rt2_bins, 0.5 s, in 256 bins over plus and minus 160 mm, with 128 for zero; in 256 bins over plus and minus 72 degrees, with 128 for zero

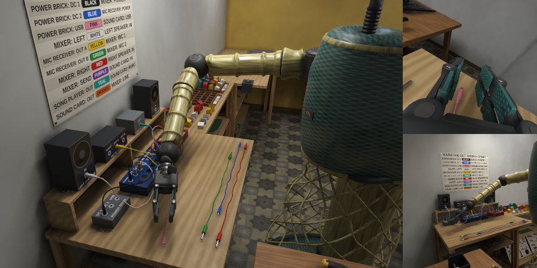R 736 190 101, 12 91 -40, 99 -10 5, 34. Base. Camera 737 912 762, -14 -87 -46, -99 15 2

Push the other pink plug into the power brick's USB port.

0 127 132 106 130 132 123 178 128 128 128
